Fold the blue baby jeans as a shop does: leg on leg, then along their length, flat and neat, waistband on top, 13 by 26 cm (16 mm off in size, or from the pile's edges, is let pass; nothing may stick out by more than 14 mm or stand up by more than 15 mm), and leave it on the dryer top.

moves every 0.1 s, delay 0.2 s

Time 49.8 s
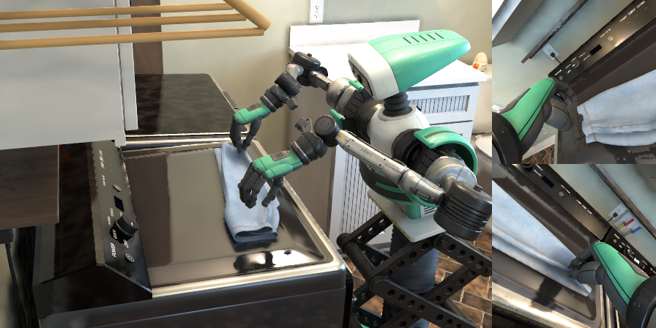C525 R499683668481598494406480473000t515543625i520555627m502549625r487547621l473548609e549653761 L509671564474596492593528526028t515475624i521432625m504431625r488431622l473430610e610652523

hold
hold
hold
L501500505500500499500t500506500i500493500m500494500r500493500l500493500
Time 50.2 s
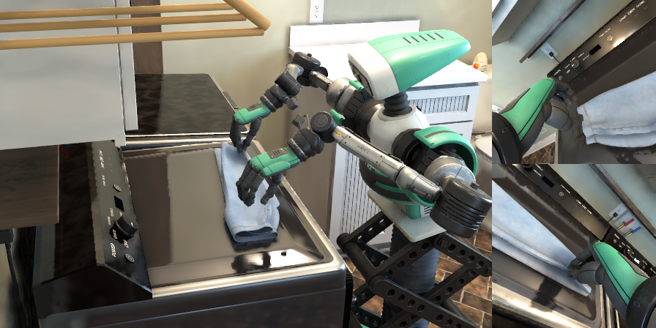C525 R499683668481598494406480473000t515543625i520555627m502549625r487547621l473548609e549653761 L508670565475597493593526526028t515475624i521432625m504431625r488431622l473430610e609651523

L502501510501500497500t500512500i500488500m500489500r500489500l500488500
L503502514501500496500t500515500i500485500m500486500r500488500l500488500
L504503516501500495500r500490500
L504504517501500494500l500494499
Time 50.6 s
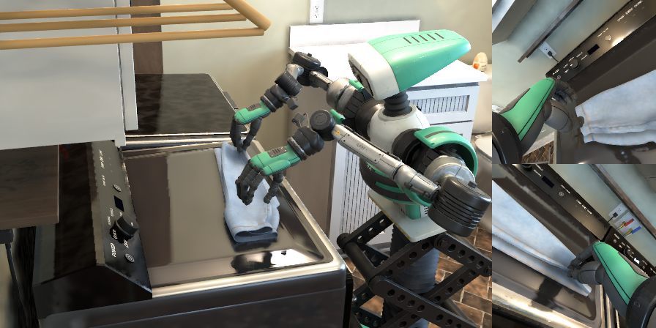C525 R499683668481598494406480473000t515543625i520555627m502549625r487547621l473548609e549653761 L509670567477597494594524526044t515483624i521423625m504423625r488423622l473421610e608651524

L504504518502500493500
L505505518502500493500
L506507517502500493500
L505508517502500493500e490494504
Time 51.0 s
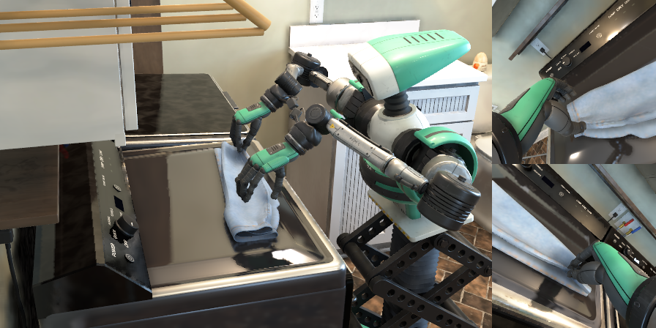C525 R499683668481598494406480473000t515543625i520555627m502549625r487547621l473548609e549653761 L511672574486599496595515527060t515491624i521416625m504416625r488415622l473413609e603648525

L505508516502500493500e490493505
L505509514502500493500
L506509513502500493500
L506510511502500493500
